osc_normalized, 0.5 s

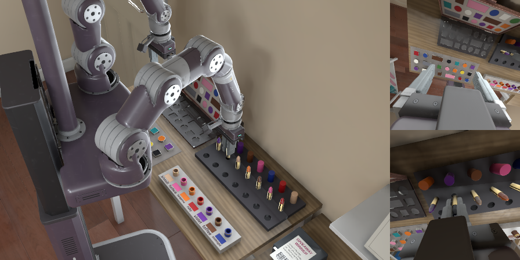R 438 1 64, -1 -1 -100, 28 -96 0, 13. L 294 276 253, 1 0 -100, 35 -94 0, 94. Base. Camera -28 -1000 1260, 23 67 -71, 94 -33 -1

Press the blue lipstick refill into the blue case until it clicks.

[-0.202, -0.489, 0.204, 0.001, -0.004, 0.002, 1.00, 0.000, 0.000, 0.000, 0.000, 0.000, 0.000, -1.00, 0.000, 0.000, 0.000]
